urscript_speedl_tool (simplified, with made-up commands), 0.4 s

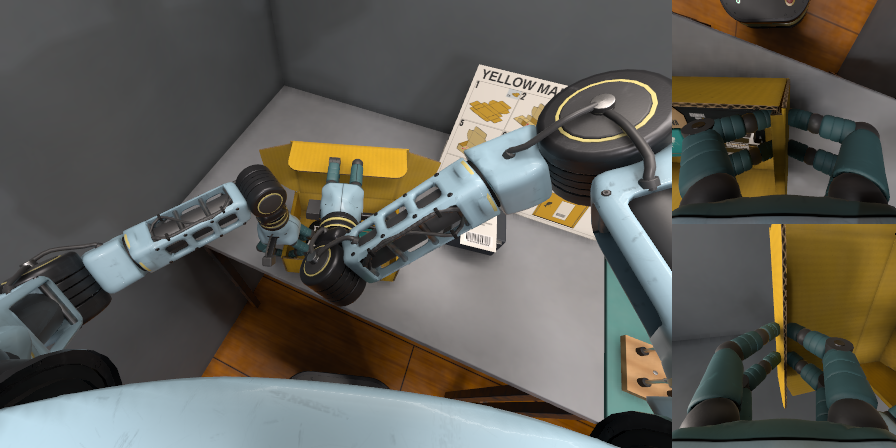R 19 416 362, 10 20 98, -2 98 -20, 3, tips 19 -10 131, 19 8 130, -19 9 131, -19 -10 131. L -107 627 306, 8 100 -1, -99 8 11, 3, tips 19 8 108, 19 -11 109, -19 -11 108, -19 9 108. Base. Head 6 59. Camera 1464, 0 86 51, 100 0 0

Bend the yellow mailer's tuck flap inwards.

right: speedl(in_tool([0.001, 0.061, 0.029, -0.51, 0.00, 0.00]), a=5)
right: rq_move(207)
right: set_thumb([0.000, -0.023, -0.001])
right: set_index([0.000, 0.013, 0.000])
right: set_middle([0.000, 0.013, 0.000])
right: set_ring([0.000, -0.022, -0.001])
left: speedl(in_tool([0.000, 0.000, 0.000, 0.00, 0.00, 0.00]), a=5)
left: rq_move(255)
left: set_thumb([0.000, 0.000, 0.000])
left: set_index([0.000, 0.000, 0.000])
left: set_middle([0.000, 0.000, 0.000])
left: set_ring([0.000, 0.003, 0.003])
set_base([0.000, 0.000, 0.000])
set_head([0.00, 0.00])
